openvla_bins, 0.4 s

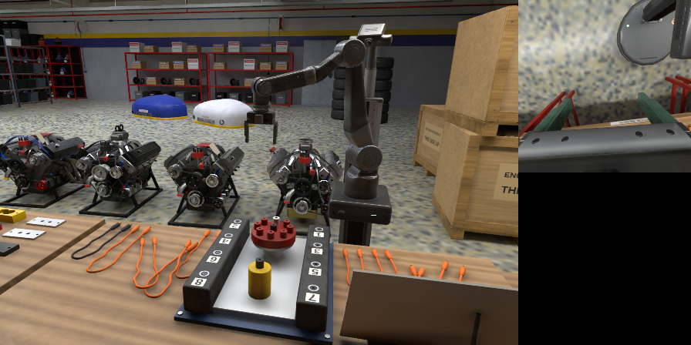R 7 -136 1460, -1 96 29, 96 8 -25, 110. Base. Camera 577, 1 -96 -29

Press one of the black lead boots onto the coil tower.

127 129 128 128 128 128 255 152 76 130
